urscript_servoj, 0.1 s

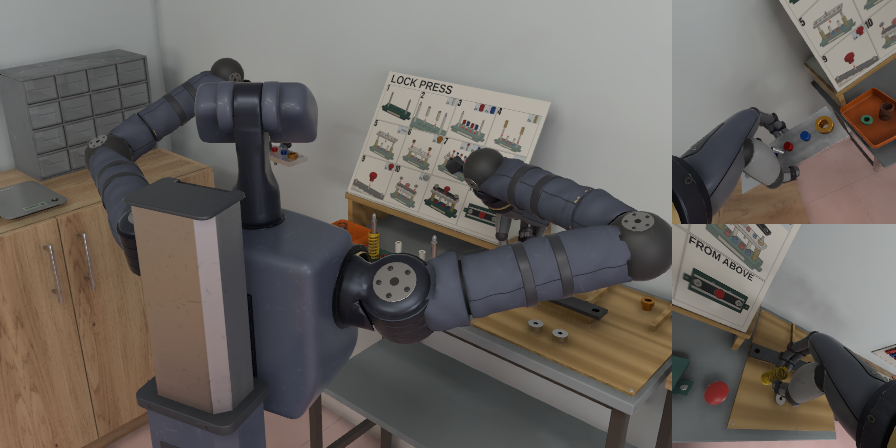R joints 125 65 -109 129 -107 93 -87, 463 -293 931, 0 0 -100, 85 -53 0, 16, tips 15 30 124, 24 61 125, 7 60 125, -9 41 58, -21 40 52. L joints 102 58 -77 85 87 -77 12, 610 325 1000, 0 0 -100, -96 29 0, 49, tips 14 -14 124, 24 -78 125, 7 -79 125, -10 -42 56, -22 -42 51. Torso joints 526. Base. Camera -777 -562 1561, 81 42 -42, 46 -89 -1
servoj([2.1841, 1.1284, -1.8977, 2.2488, -1.8734, 1.6307, -1.5265]) # right
rq_move(213) # right
set_thumb([0.015, 0.030, 0.124]) # right
set_index([0.024, 0.061, 0.125]) # right
set_middle([0.007, 0.060, 0.125]) # right
set_ring([-0.009, 0.041, 0.058]) # right
set_little([-0.021, 0.040, 0.052]) # right
servoj([1.7774, 1.0039, -1.3389, 1.4880, 1.5257, -1.3522, 0.2037]) # left
rq_move(124) # left
set_thumb([0.014, -0.014, 0.124]) # left
set_index([0.024, -0.078, 0.125]) # left
set_middle([0.007, -0.079, 0.125]) # left
set_ring([-0.010, -0.042, 0.056]) # left
set_little([-0.022, -0.042, 0.051]) # left
set_torso([0.526])
set_base([0.000, 0.000, 0.0000])

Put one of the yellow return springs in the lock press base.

servoj([2.2245, 1.0240, -1.8623, 2.2126, -1.7883, 1.6384, -1.5195]) # right
rq_move(253) # right
set_thumb([0.016, 0.043, 0.120]) # right
set_index([0.023, 0.055, 0.123]) # right
set_middle([0.006, 0.054, 0.123]) # right
set_ring([-0.010, 0.041, 0.058]) # right
set_little([-0.021, 0.041, 0.051]) # right
servoj([1.7808, 1.0029, -1.3375, 1.4869, 1.5267, -1.3559, 0.2037]) # left
rq_move(162) # left
set_thumb([0.020, -0.058, 0.110]) # left
set_index([0.022, -0.055, 0.120]) # left
set_middle([0.005, -0.056, 0.118]) # left
set_ring([-0.011, -0.042, 0.056]) # left
set_little([-0.021, -0.041, 0.051]) # left
set_base([0.000, 0.000, 0.0002])
